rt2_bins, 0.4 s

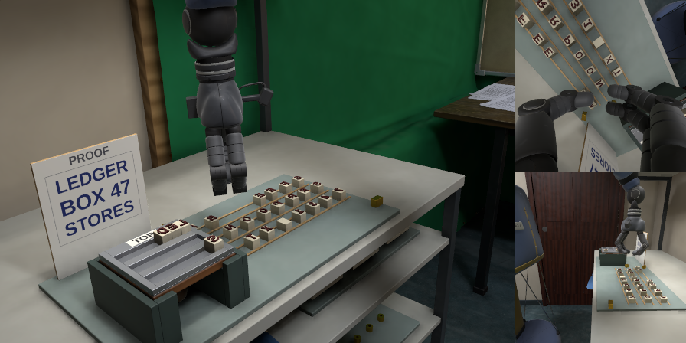R 749 -93 106, -1 -2 -100, -86 51 0, 19, tips 0 -21 158, 15 20 160, -15 20 160. Base. Camera 125 316 421, 74 -56 -37, -62 -79 -5

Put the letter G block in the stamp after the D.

0 145 81 119 130 127 73 224 128 128 128 128 128 128 128 128 128 128 128 128
